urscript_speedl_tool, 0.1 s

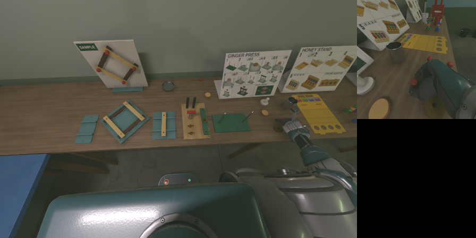R 685 710 369, -2 80 60, 100 0 4, 21, tips 16 22 124, 15 72 126, 6 44 74, -10 40 66, -21 39 59. Base. Head -4 62. Camera 726, 0 88 47, 100 0 0

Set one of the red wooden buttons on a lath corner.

speedl(in_tool([0.000, 0.000, 0.000, 0.00, 0.00, 0.00]), a=5)
rq_move(198)
set_thumb([0.000, 0.000, 0.000])
set_index([0.000, 0.000, 0.000])
set_middle([0.000, 0.000, 0.000])
set_ring([0.000, 0.000, 0.000])
set_little([0.000, 0.000, 0.000])
set_base([0.000, 0.000, 0.00])
set_head([0.00, 0.00])
